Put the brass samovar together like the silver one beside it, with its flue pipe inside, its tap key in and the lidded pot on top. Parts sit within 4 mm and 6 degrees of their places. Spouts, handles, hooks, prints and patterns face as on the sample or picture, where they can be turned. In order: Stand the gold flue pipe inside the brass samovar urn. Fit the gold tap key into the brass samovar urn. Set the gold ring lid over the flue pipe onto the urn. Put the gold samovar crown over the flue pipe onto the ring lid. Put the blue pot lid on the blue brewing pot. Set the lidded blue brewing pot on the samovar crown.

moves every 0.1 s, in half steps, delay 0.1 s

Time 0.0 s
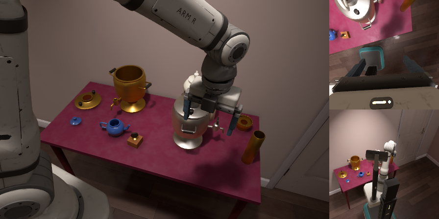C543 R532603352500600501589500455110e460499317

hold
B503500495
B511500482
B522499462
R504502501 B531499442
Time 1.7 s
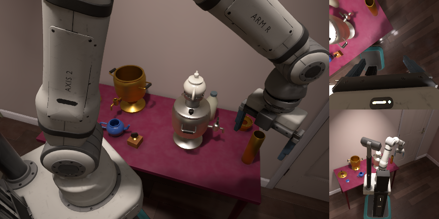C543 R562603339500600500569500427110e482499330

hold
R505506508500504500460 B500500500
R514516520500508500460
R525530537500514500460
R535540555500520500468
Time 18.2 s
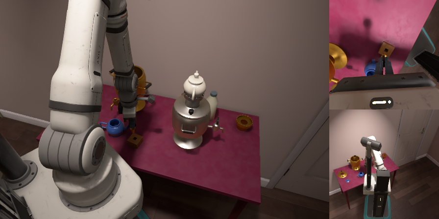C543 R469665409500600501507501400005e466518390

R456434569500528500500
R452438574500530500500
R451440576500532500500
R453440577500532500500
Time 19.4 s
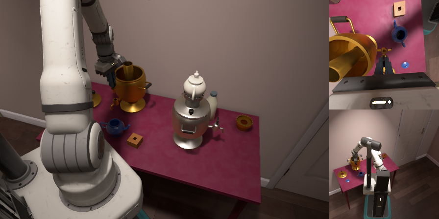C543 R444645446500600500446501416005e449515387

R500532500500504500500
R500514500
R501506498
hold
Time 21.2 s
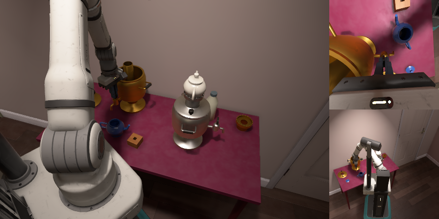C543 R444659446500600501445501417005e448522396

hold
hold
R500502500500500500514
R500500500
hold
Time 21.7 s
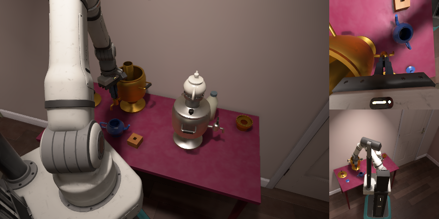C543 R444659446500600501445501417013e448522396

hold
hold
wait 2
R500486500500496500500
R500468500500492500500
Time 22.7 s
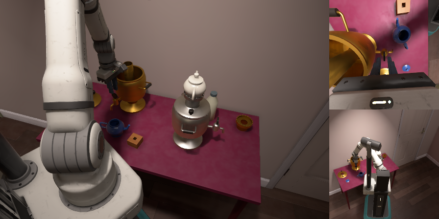C543 R444648446500600501454501411019e449516389

R447456534498470499500
R431488545498468499540
R422522551500468500540
R423546549500468500540
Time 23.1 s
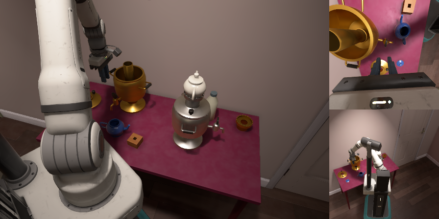C543 R432639454500600501478501403020e442517389

R426564546500468500540
R429576544500468500540
R431580543502470501536
R434580542502470501500
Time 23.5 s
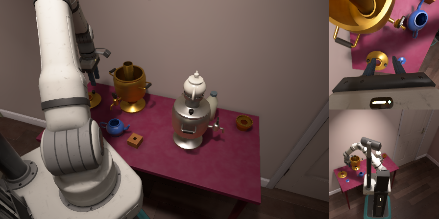C543 R418650462500600500498500400051e435527398

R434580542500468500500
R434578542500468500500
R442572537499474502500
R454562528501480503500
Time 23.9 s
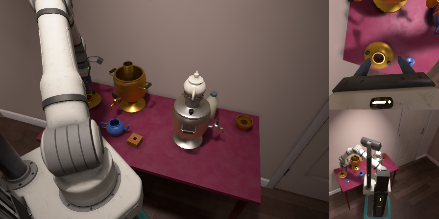C543 R403669472501600500523500403078e424548410

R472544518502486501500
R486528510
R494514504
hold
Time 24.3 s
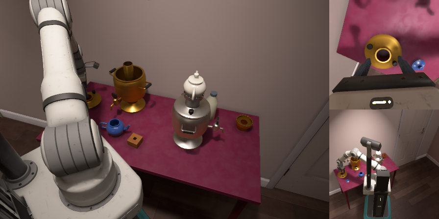C543 R397677475500600500531500405078e421555413

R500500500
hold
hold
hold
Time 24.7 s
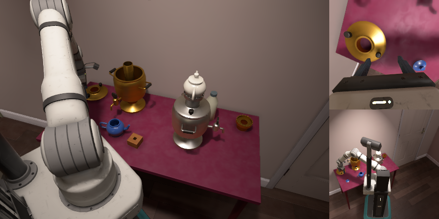C543 R397678475500600501530501405078e421555413

R503498510500496500500
R506494524500492500500
R512492543500486500500
R518490555500480500500
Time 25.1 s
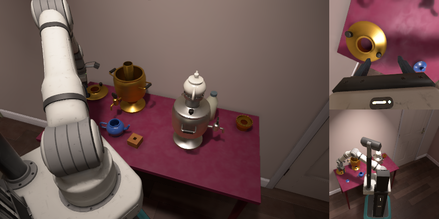C543 R398677478500600501533501406078e422556413

R518496555500480500500
R513500545499484502500
R507506528500490500500
R502508513
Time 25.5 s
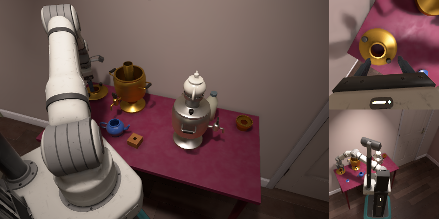C543 R401676488500600500545500411078e424563417

hold
R500504500
hold
hold
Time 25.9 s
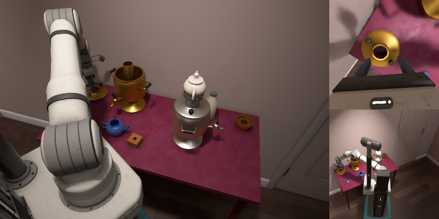C543 R401677490500600501547500412078e425565418

hold
R502502505
R504508512
R506522519
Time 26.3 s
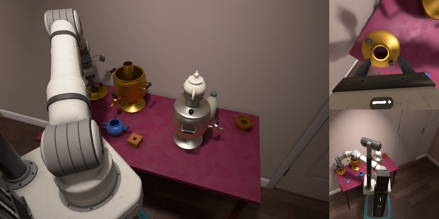C543 R402678491500600501547501412078e425565418

R506532519
R506538513
R502536507501500503470
R499524502
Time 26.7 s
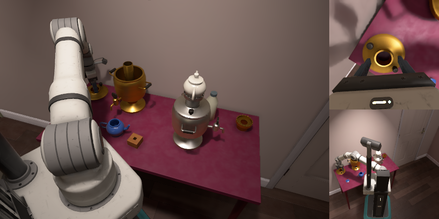C543 R403686494500600500547501412076e425574421

R500512500500500500500
hold
hold
hold
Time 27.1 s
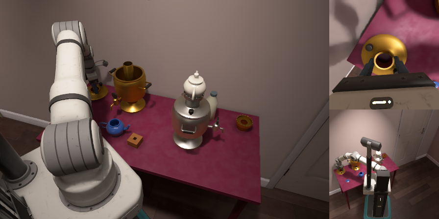C543 R403687494499600501547501412058e425575421

hold
R503488499500496500500
R504470499500492500500
R507440498500484500500
R510418495500476500500
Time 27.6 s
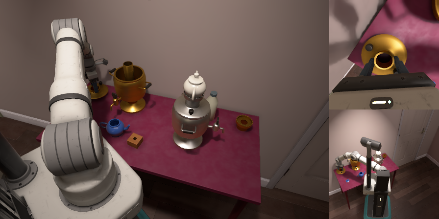C543 R404682494499600500552501415058e426571420

R515402495500468500500
R517394493500462500500
R520392492500460500500
R520392492500460500500
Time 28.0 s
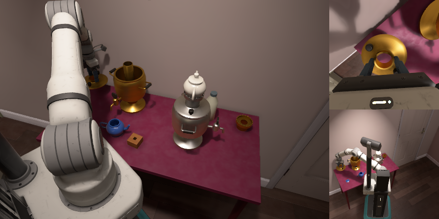C543 R407661492499600501572501431058e429555415

R520394492500462500500
R520396490500462500500
R530402487500460500500
R543410481498460499500
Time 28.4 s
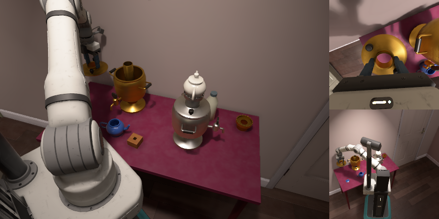C543 R412640490499600501589501454058e433541409

R560420475498460499500
R570428470500462500500
R576434466500462500500
R581440465501460498500
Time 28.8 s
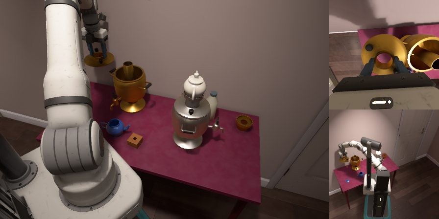C543 R424626485499600501597501477058e439531403

R586454463501460498500
R589466460500460500500
R591478459498460499500
R593486459498462499500
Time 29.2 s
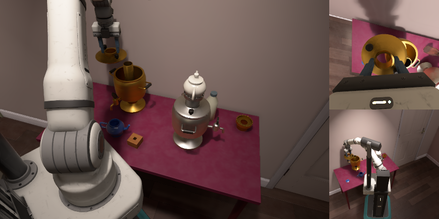C543 R444618476499600501599501510058e450519392

R583496464500466500500
R567502469500472500500
R541506481501482498500
R522508491501492498500
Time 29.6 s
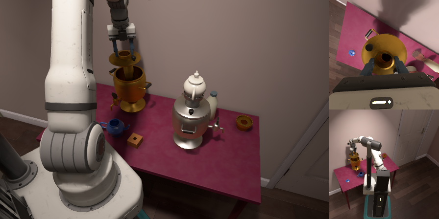C543 R459618470499600501595501530058e456516388

R508506496
R503504497
hold
hold
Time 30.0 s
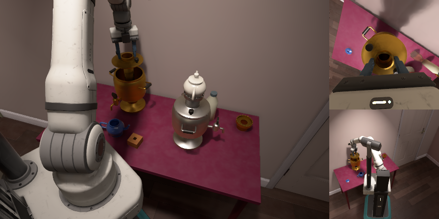C543 R460619470500600501595500531058e456516388

hold
R498500499
R499502497
R499508497499500502500
R501514498
R500524500
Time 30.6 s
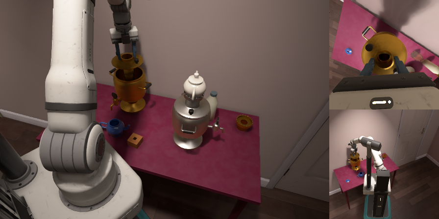C543 R459620469499600501595501531058e456516389

R500532500
R498538499
R501542498
R501542498
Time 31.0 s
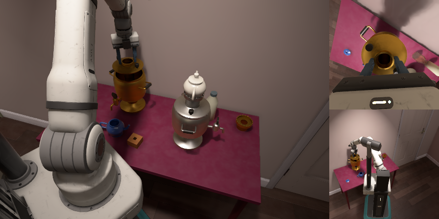C543 R459628470499600501595501531058e457519392

R500536500
R500526500
R500518500
R500510500
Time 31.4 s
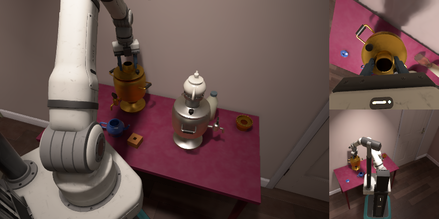C543 R460636470499600500595501531058e457522395

hold
hold
R501500498
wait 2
R500500500500500500515
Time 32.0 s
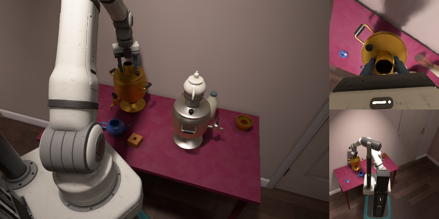C543 R460637469499600501595501531058e457522396

hold
hold
hold
hold
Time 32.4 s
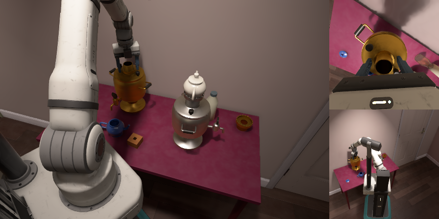C543 R460637470499600501595501531073e457522396

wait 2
R500486500
R500470500
R503444499
R510430497500500500526
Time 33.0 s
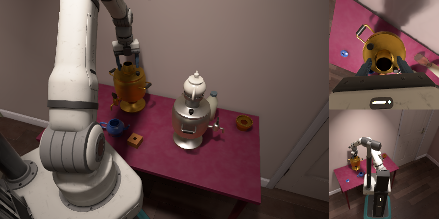C543 R460631469499600501595501531073e457520393

R531436492
R552456485
R578484479
R596508475
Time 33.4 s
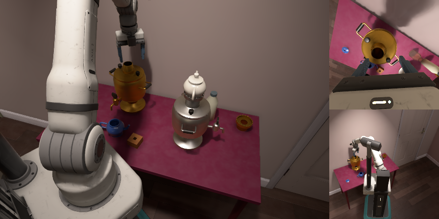C543 R470621467499600501595501531096e461515387

R606522472
R608524471
R608524471
R608524471
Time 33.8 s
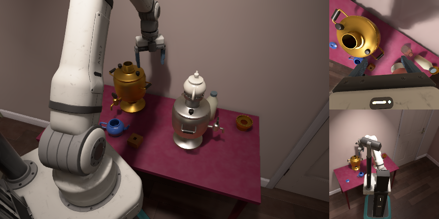C543 R492626461499600501595501531099e471516387

R608526471
R608524471
R608524471
R606524470
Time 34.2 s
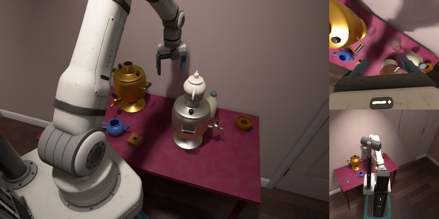C543 R515631455499600501595501531099e483520386

R608524471
R608524471
R608524471
R606526470
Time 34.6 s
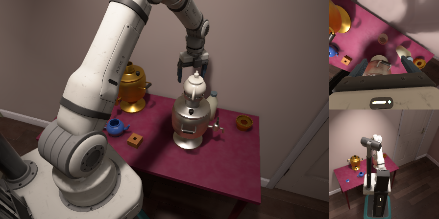C543 R535636450499600501595501531099e492524386

R606526470
R608524471
R608524471
R608526471
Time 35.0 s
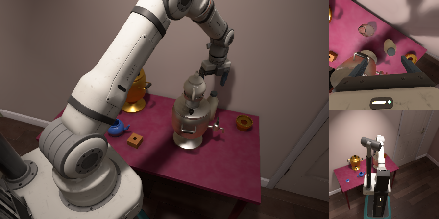C543 R558641444499600501595501531099e505532386

R604534471
R599542474499500497500
R589556477
R582568479
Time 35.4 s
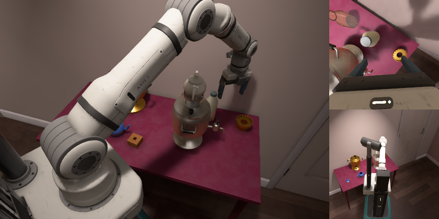C543 R581650438500600500595500531099e520547385

R575580480
R571584481
R559578483
R547566487
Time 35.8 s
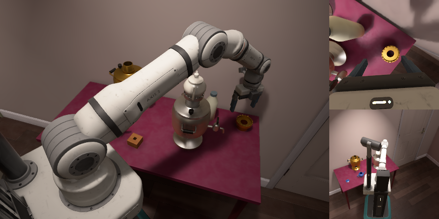C543 R596667434499600500595501531099e530566384

R531548492
R517532495
R504514499
R500506500
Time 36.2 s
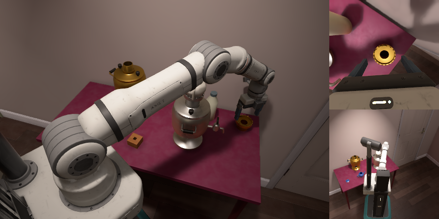C543 R600675433500600500595500531099e533574384

hold
R500500500
hold
hold
R500508500
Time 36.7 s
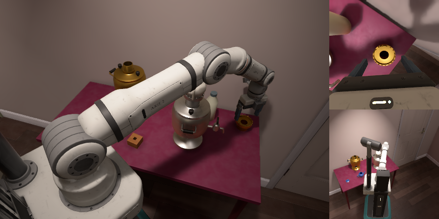C543 R600675433500600500595500531099e533575384

R500518500
R500532500
R499540502
R499542502
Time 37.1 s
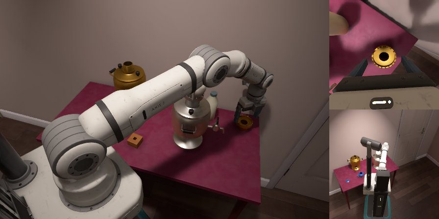C543 R600681433500600500595500531099e534580385

R501534503500500500468
R500522500
hold
R500502500
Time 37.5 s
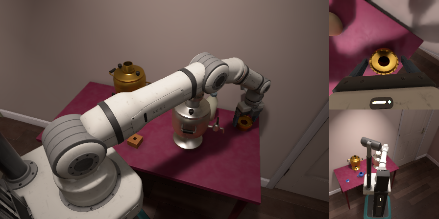C543 R601686434500600500595500531088e534584385

hold
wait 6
R498502499
hold
hold
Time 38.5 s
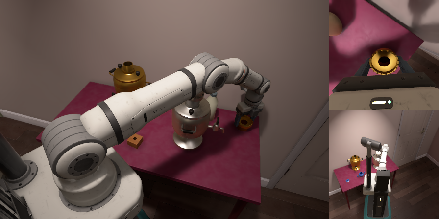C543 R600686433500600500595500531076e534584385

hold
R498488499
R494472500
R485442505
R472422507
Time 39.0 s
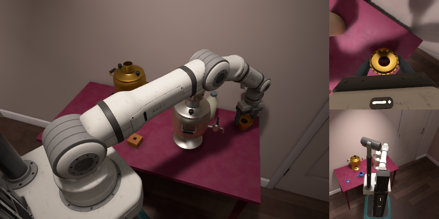C543 R600683433500600500595500531076e534581385

R460406511500502500500
R451402512
R446398515
R443400516
